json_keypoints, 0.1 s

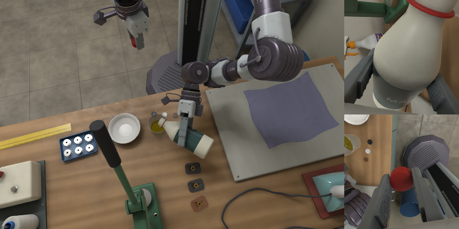R 420 44 271, 0 0 -100, -43 -91 0, 32. L 571 308 104, 81 34 -47, -50 1 -86, 70. Camera 758 383 841, -31 -20 -93, -52 85 -1
{"right": {"points": [420.6, 44.1, 391.2, 431.4, 67.4, 271.1, 409.2, 20.2, 271.3]}, "left": {"points": [473.7, 266.8, 160.9, 548.6, 308.3, 65.5, 593.9, 307.8, 143.4]}}

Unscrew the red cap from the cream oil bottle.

{"right": {"points": [420.4, 44.1, 391.1, 428.3, 61.3, 271.0, 411.8, 26.1, 271.2]}, "left": {"points": [473.3, 266.8, 161.8, 551.6, 308.5, 72.3, 590.2, 307.9, 138.9]}}
